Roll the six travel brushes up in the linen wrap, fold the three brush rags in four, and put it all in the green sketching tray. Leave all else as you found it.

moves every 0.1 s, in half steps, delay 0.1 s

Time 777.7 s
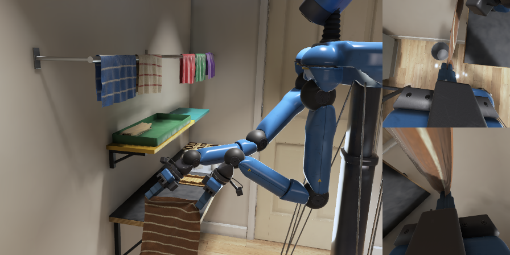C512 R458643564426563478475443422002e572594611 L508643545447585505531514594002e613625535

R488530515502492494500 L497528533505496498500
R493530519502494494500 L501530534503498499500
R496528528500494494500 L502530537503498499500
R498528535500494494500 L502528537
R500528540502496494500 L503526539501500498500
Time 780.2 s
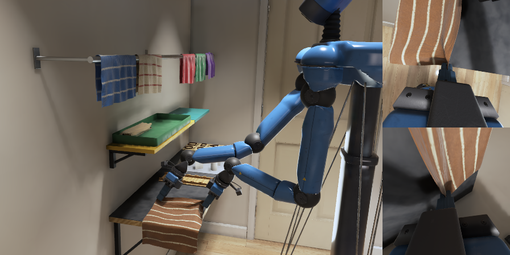C512 R466667615445581479473458413002e576604635 L518667600453586520526492596002e606625537

R510500544501504496500 L514498545507500498500
R511500546501504496500 L514500545507500498500
R514500550501504496500 L515500548507500498500
R513500552501504496500 L515498552507500498500
R513500553501504496500 L517500555509500499500
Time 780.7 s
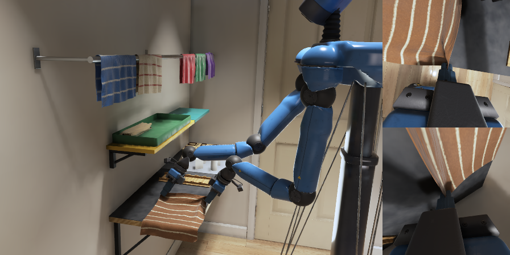C512 R469667627447583481469460414002e579606640 L521667613455585525526486596002e603624541

R514500556501506496500 L517500555508500501500
R515500554501506496500 L516498550508500501500
R512500549501504496500 L515498548508500501500
R510498544501504498500 L512498543506500500500
R509498535501504498500 L511498534506500500500
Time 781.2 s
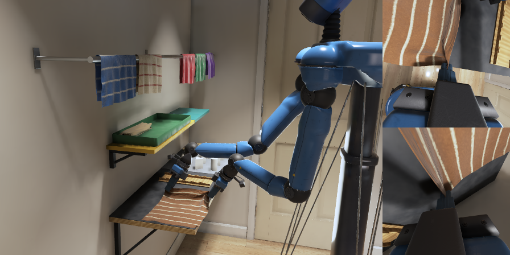C512 R473668642450585483464462415002e582608645 L525667628454583531526479594002e600624546

R506498525501504498500 L510498527
R504498514
R501500504 L501500503
hold
hold
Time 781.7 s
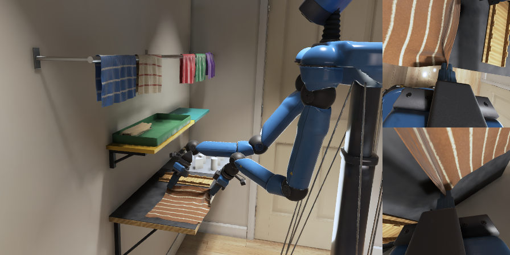C512 R475667648451586485461462416002e583609647 L527667634454582533526476594002e599623548

hold
hold
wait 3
R509498503 L512498496502504501500
R521496506502504501500 L522496493502506501500
R527496508 L526494492501506498500
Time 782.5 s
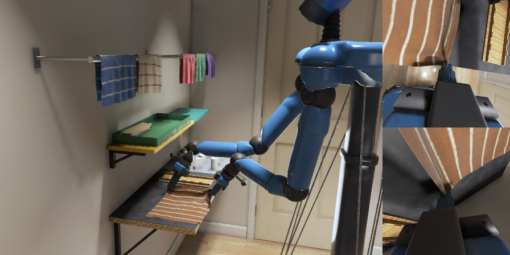C512 R476667648451586485461463416002e584609647 L528668633455582535528476593002e599624547

R529496508501504503500 L528494493501508498500
R528496512501508503500 L527496495502508501500
R527496514500510500500 L526496499502508501500
R526496516498510499500 L523494502503506499500
R524494517498510499500 L522492504503506499500
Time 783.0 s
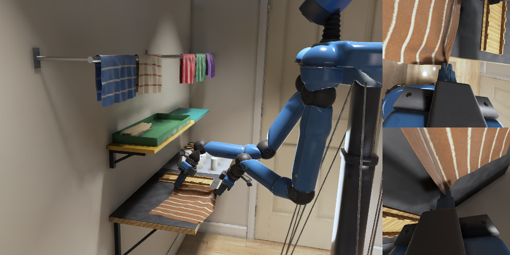C512 R484666651449585488456463419002e592614646 L535666632458582539534475591002e603624543

R518494515500510500500 L518492502500506500500
R513492511500508500500 L512492502500504500500
R506488502 L505488498501504498500
R498482495502500501500 L501484492499502497500
R491478488502498501500 L494480487497500497500
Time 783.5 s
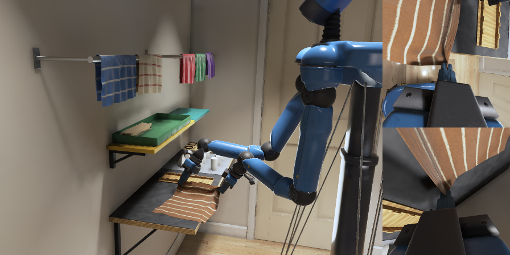C512 R488663653449586491451462421002e597617646 L538663632460582541537474589002e604625541

R489476483502498501500 L492476482
R488478481502498501500 L492478480499502497500
R490482480502496501500 L490482480496502499500
R488488479 L491486478
R488492479501498503500 L491492478498500499500
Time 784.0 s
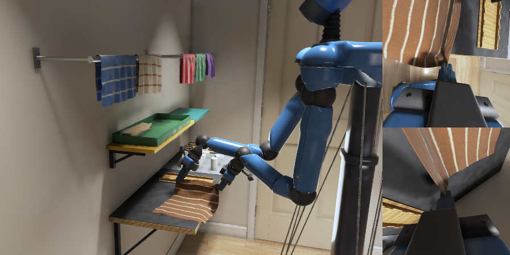C512 R486658648449586491453463420002e595616645 L536658627462584539538475589002e604625541

R489494477 L489494477498500499500
R488494474501498504500 L490494475497500501500
R486494474502498505500 L489496473497500501500
R487494472503498503500 L489496471498500499500
R487496470501498503500 L489496471498500499500
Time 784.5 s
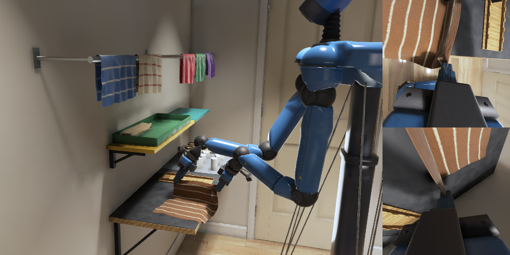C512 R483657641447584491456463418002e593615643 L533657620462585537538477590002e605625539

R487498472501498504500 L489496471497500501500
R487498472501498504500 L489498471
R487498472501498503500 L489498471498500499500
R485500469501496503500 L487500470
R485502469 L486502467
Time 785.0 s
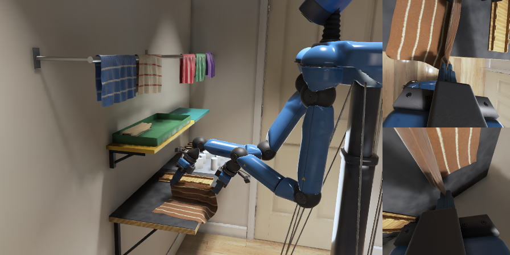C512 R479656633445583490459463417002e591614640 L529656612462585536538478590002e607625537

R486504467501498503500 L486504467498498499500
R485504465501496503500 L486506467499498497500
R483508464501496503500 L487506466
R483508464501496503500 L485508465
R484508467501496503500 L485510465498500499500
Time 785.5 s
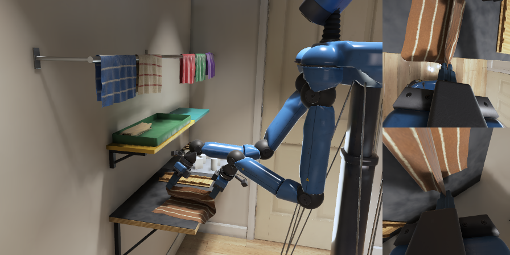C512 R475658623444582489462463415002e588612637 L525658603463586535537478590002e608625535

R484508467 L488510468499500497500
R485508469499498502500 L489508471
R488508474 L490506473
R490506480501498503500 L493506478
R493502485501498503500 L495504485498498499500
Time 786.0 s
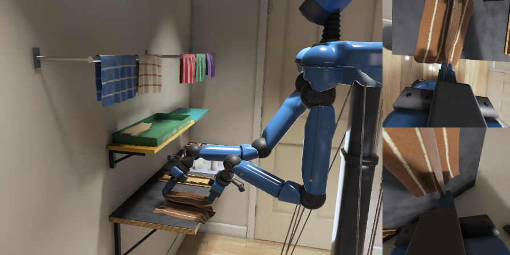C512 R471660615443581487465462414002e584609634 L522660595464587535537478591002e610625534

R496502492 L496502492
L499500497500500500500
hold
L502498501
hold
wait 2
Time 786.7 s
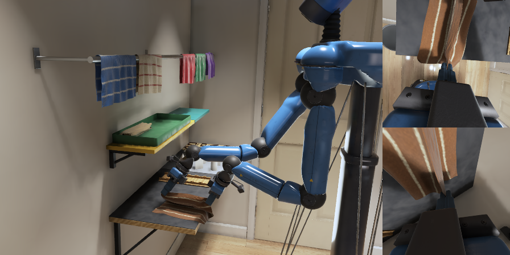C512 R470661613443581487466462414002e583609633 L521661593464587534536479591002e610625534

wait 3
R496504494 L496502492501502498500
R491508490502502501500 L492506487501504496500
R488510487504504501500 L488510481501504496500
R486512485504506501500 L487512478499504496500
R486514485504506501500 L487512478499506496500
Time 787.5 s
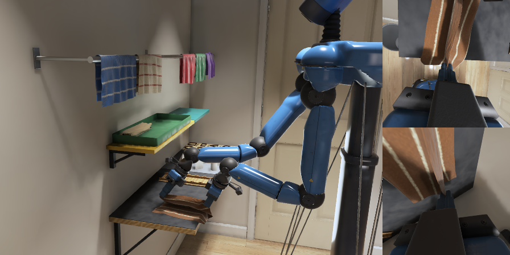C512 R468663611442581490464463414002e581607631 L519663590468588536538477590002e609625535

R486512485504504501500 L487512478499506496500
R490512488504504501500 L488512479499504496500
R491512490504504501500 L492512482
R493510491503502503500 L493510485501502498500
R494510492 L494510487
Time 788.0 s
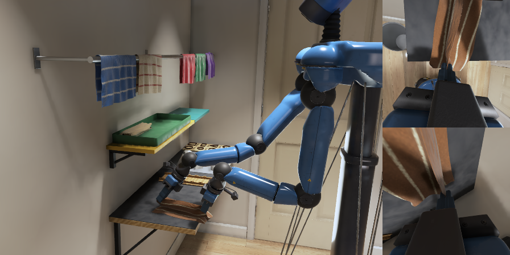C512 R465666607441581495461466414002e577603628 L515666585472589537540476588002e606625536

R494510494 L495512490501500498500
R493510495504502501500 L493512489499500497500
R493512495 L495512490499500497500
R493510495 L496510492501500498500
R495508496501500503500 L496508492501500498500
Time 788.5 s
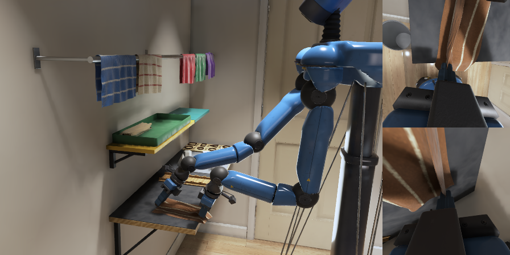C512 R464670606440580497461467414002e574600626 L514670582475589537540475588002e605625537

R497508497 L496508492
R496506499 L498508493501500498500
R496504499502500501500 L499506496
hold
hold
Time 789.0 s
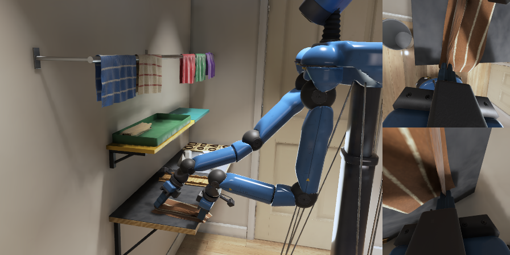C512 R463671605440580497461468414002e571598625 L512672580476589538540474588002e603625537

hold
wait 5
R500500500499502502510 L503498499498500499510
R498498499499502502513 L501498496498500499513
R499498497
R499498497502500501520 L501498496500500500520
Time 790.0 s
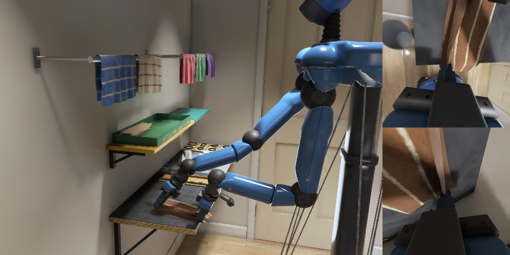C512 R463671605439579497461467414002e571598624 L512672580476590537540474588004e603625537

R501498496 L501496496
R501496496500500500510 L499494497
R503494497 L499492496
R503492497 L501490492
R505488498 L502486488
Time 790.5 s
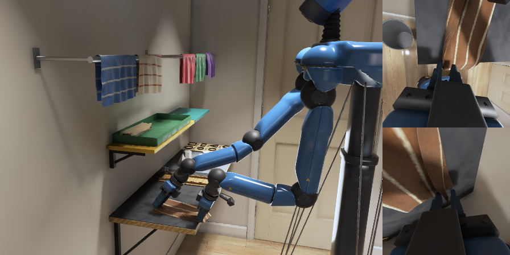C512 R463670604439579498461467414023e572598624 L512671579476590537540474588022e603625537

R508484496 L503482486500500500503
R510482495500500500503 L505480487
R512484496 L504480489500500500504
R512484496 L503484491
R514486496 L505486493500502500506
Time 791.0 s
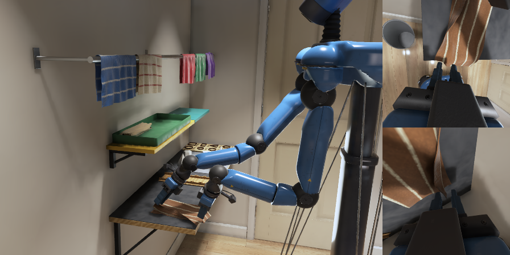C512 R465666603439579498461467414026e576602624 L513666575476590537540474588025e604625537

R514486496 L503488497
R515488499498502499503 L503488499497504501500
R518490502494504498500 L503490499494508504500
R520490503492506497500 L502492501494510506503
R523488506492508499500 L502492501491512507500
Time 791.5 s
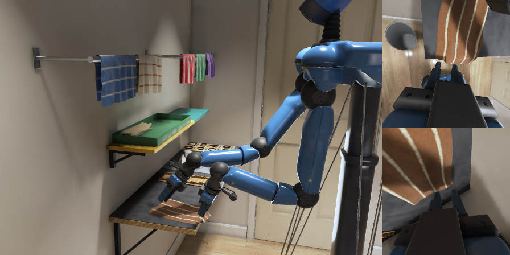C512 R470663602440580497458465416029e581606625 L514663574476590536545478587031e605625536

R524488509490510499504 L503492499488516509500
R526490509488512498500 L503492499487520508500
R528490510487514500500 L502494501486522510503
R528490510485514499500 L502494501485522512500
R530490511484516498503 L502494501483522513500
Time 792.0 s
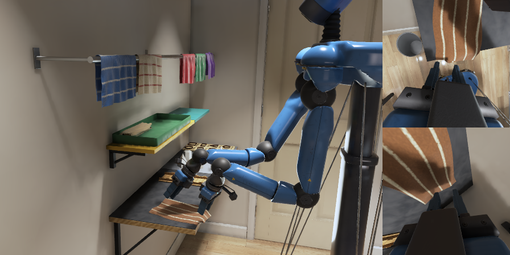C512 R477660605440580495449457425033e589612628 L515661574474592529561492579034e605625536

R532492511485516499500 L502494501483524513500
R532494511485516499500 L500494500483526513503
R530492511484518498500 L500494500483526513500
R531492509484518498503 L502496501483524513500
R533494508485516499500 L502496501483524513500
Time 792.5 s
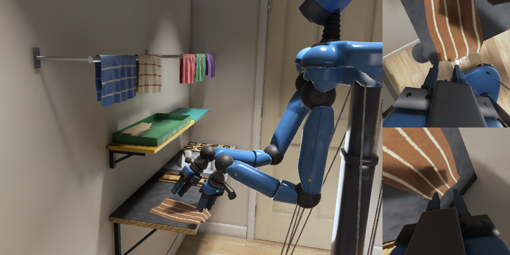C512 R486657608440580492438447442039e598617631 L515659574468592521577513562037e606625536

R534496506487516500500 L500496500483522513503
R531498503489518502500 L500498500485520514500
R532498501489518502504 L501498503486520514503
R532502499489518502500 L501500503486520514500
R534504499490518503503 L499502502486520514503
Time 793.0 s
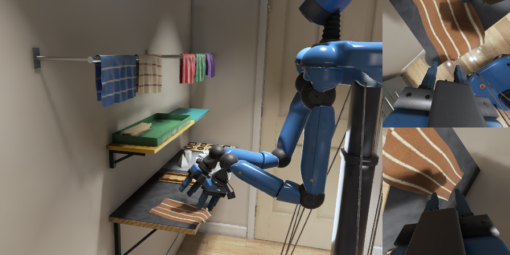C512 R495656609438578493430441460043e607620633 L515659575459590514585532541043e609625535

R537508498490520505500 L499506502488522517500
R540512495489524507503 L501510504489524519503
R544516495488526509500 L501512504488524521500
R544518495488526509503 L501514504488526521500
R544520495488526509500 L501516504490526522500
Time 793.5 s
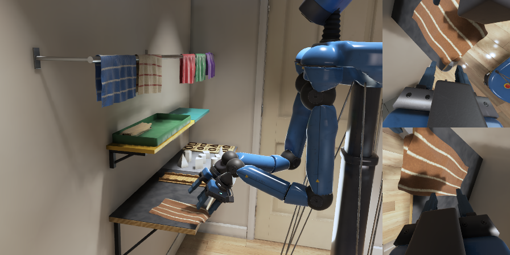C512 R506660608432574499428433483052e619623635 L515661576447584514585551517049e615624532

R544522495490526509503 L498516506489526524505
R544522495491526507500 L500516506489524524500
R540520495491526507500 L502516505493522521503
R536518496491522507500 L501514504493522519500
R531518496492520506505 L499512504492520516503
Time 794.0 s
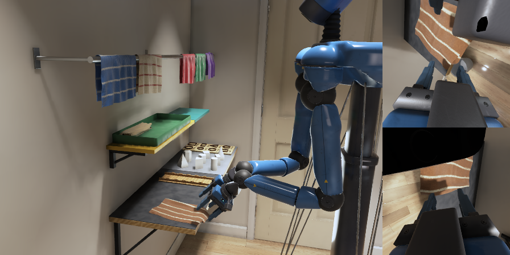C512 R518666606428568510432427507055e630625638 L515666577435573521573568492057e623623527

R527514497494516504500 L501510504493514513500
R520510499496512505500 L501508504496510511500
R511506500
R504502499498502499500 L500500500499502502500
hold
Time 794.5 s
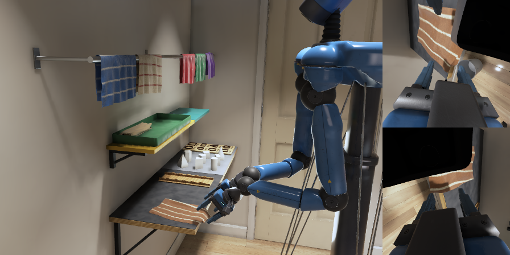C512 R523668606426566515436425518060e634625640 L515668578430567525565574482060e626622526

hold
hold
hold
L500500500
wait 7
L495504496
L491508490
L488510487499498502500
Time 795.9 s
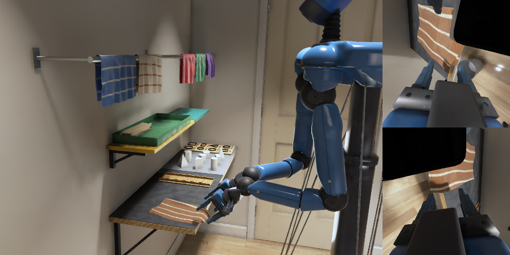C512 R523668606427566515436425518060e634625640 L514668578430567525564574481060e626622526

L488510487
L487512489501498503500
L487512489
L487512495499498502500
L488514498497498503500
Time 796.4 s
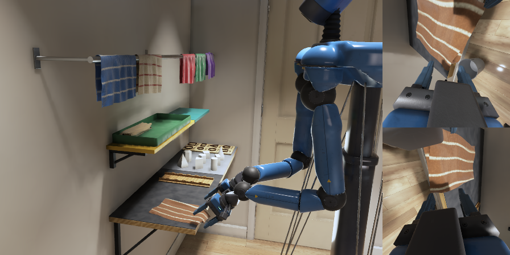C512 R523668606427566515436425518060e634625640 L511672575429566524563575483060e625623528

L487516500497498503500
L487516502499496502500
L489514502
L494514500499498502500
L496514499
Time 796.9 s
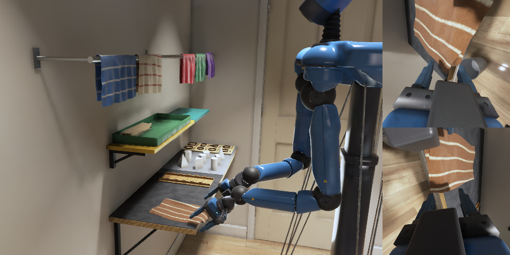C512 R523668606427566515436425518060e634625640 L507676575427565521562576483060e621623529

L497512501
L500512500
L500512500
L500512500
L500510500
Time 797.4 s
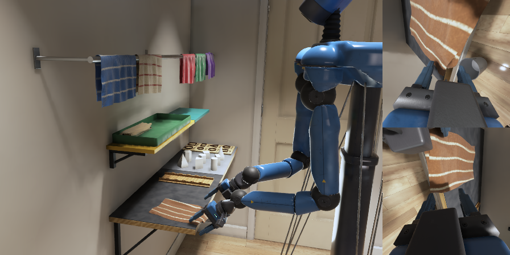C512 R523668606427566515436425518060e634625640 L506680575426564521562577483060e620624530

L500508500
hold
L503502499
L507502498
L514500496
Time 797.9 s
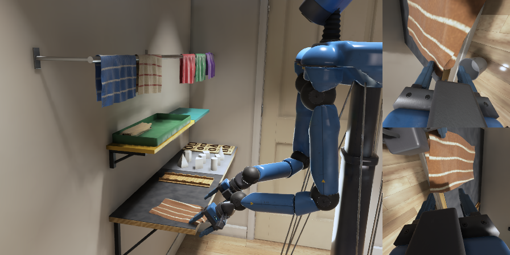C512 R523668606427566515436425518060e634625640 L506682575426564521562577483060e620624530

L517500495498500499497
L517500495498500499497
L517500495
L514500496
L510502497500500500488
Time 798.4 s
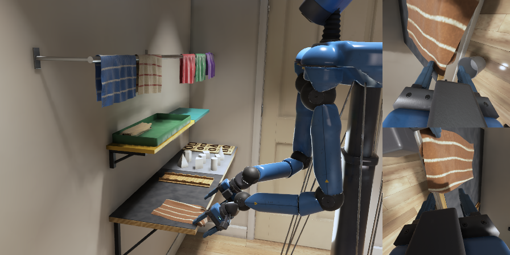C512 R523668606427566515436425518060e634625640 L510681573426564520562577483058e624623528

L503498499501500503500
L501500498501500504486
L494494500503500510500
L494494500502500511486
L491488501502500511500
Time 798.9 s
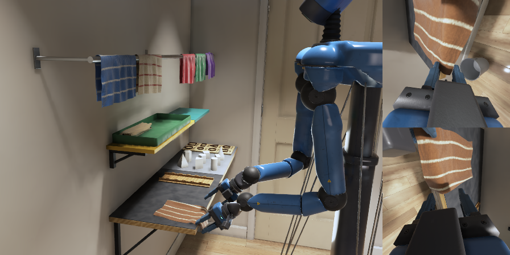C512 R524668606427566515436425518060e634625640 L511679574422559522557581484035e625622527

L493492502501500509500
hold
L497498501501500503500
L500498500
hold
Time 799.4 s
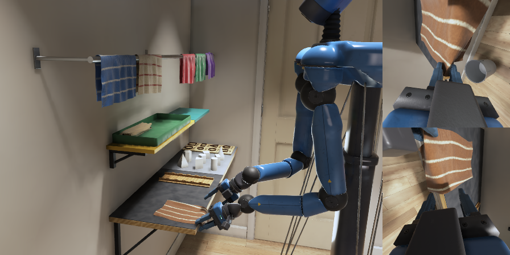C512 R523668606427566515436425518060e634625640 L509677574418553523551585486022e626622527

hold
L500500500
hold
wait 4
L500498500
L501492503
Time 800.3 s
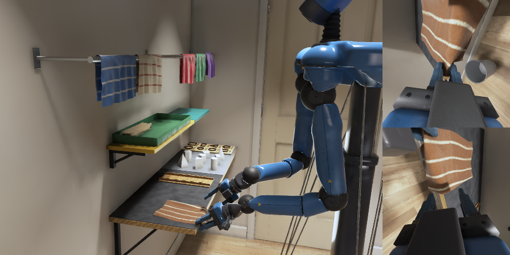C512 R523668606427566515436425518060e634625640 L509677574418553523551585486022e626622527

L503486503
hold
hold
L500500500
L500498500500500500478
hold
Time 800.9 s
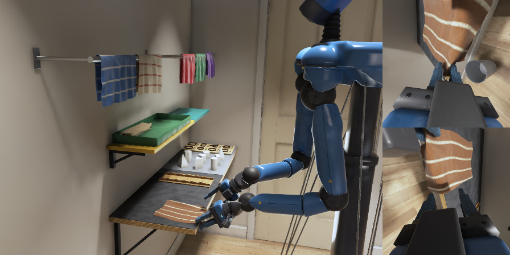C512 R523668606427566515436425518060e634625640 L510675574418553523551585486022e626622526

L500500500
hold
hold
hold
hold
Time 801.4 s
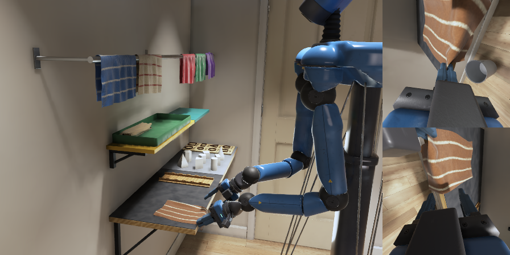C512 R523668606427566515436425518060e634625640 L509675574418553523551585486003e626622526

hold
hold
hold
hold
R498498499500500500490
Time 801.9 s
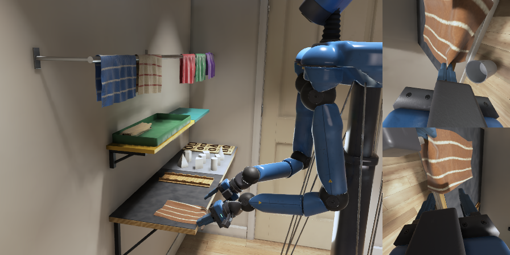C512 R523668606427566515436425518060e634625640 L509675574418553523551585486003e626622526

R491496501
R482492502501500498480
R474488501499500496500
R470486502498500495488
R469486504499500496500
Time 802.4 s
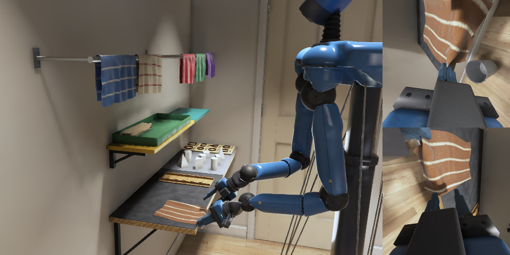C512 R520667606428568515435426518040e631625638 L510675574418553523551585486003e626622526

R468484501499500496490
R465484502499500496500
R463486504500500494490
R461488503498500493500
R463488504499502496491
